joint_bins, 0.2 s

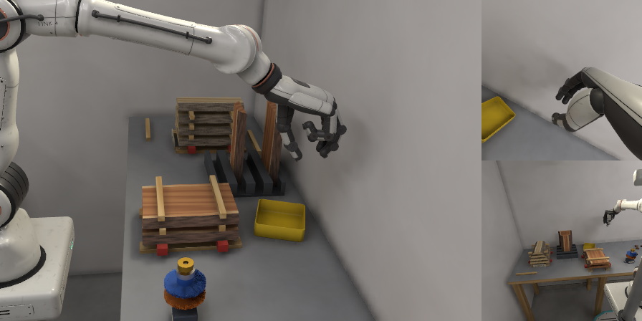R joints 5 4 96 -2 35 -18, 722 -23 320, 22 0 -97, 97 -2 22, 36, tips 21 38 177, 33 95 178, 9 95 178, -14 57 94, -31 56 84. Torso joints 478. Base. Camera 354 -906 741, 21 87 -44, 98 -20 8

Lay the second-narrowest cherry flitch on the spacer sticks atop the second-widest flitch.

128 128 128 128 128 128 67 128 128 128 128 128 128 128 128 128 128 128 128 128 128 128 128 128 176 128
